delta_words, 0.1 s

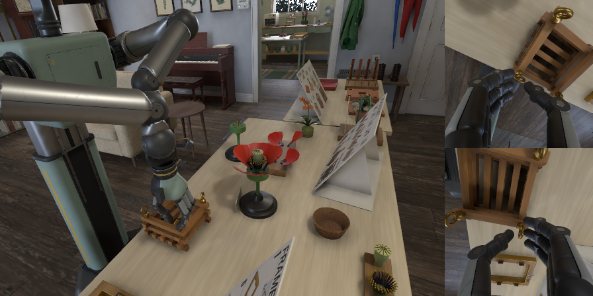R -163 490 524, 1 100 0, 98 -1 -21, 16, tips 0 -18 145, 23 16 146, 0 16 147, -23 16 146. L -210 472 692, -1 100 0, -4 0 -100, 17, tips 0 18 145, 23 -16 147, 0 -17 146, -23 -16 147. Base. Camera 607, -3 48 88, 100 7 0

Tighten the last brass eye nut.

R up 13 ccw 21 open 1t500500500i500500501m500500500r500500500 L up 1 away 1 ccw 29 close 1t500500500i500500500m500500500r500500500 B500500500
